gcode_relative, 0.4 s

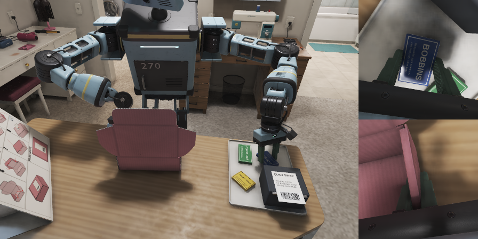R 538 -127 26, 61 -1 -80, -1 -100 1, 9. L 554 431 33, 22 8 -97, 32 -95 -1, 49. Base. Camera 1177 97 669, -80 -1 -59, -1 100 1

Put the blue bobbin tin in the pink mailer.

T1 G91 G1 X0.0 Y0.0 Z0.0 A0.0 B0.0 C0.0 S0.0
T2 G91 G1 X-0.3 Y0.2 Z28.6 A0.0 B0.0 C0.0 S35.8
